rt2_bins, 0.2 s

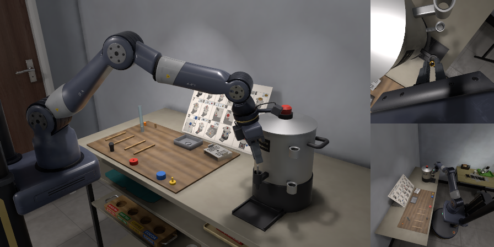R 407 -579 989, 19 -16 -97, -65 -76 0, 15. Base. Camera -336 -1064 1460, 64 67 -38, 71 -70 -6

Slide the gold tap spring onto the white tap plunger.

0 128 128 118 128 128 128 232 128 128 128
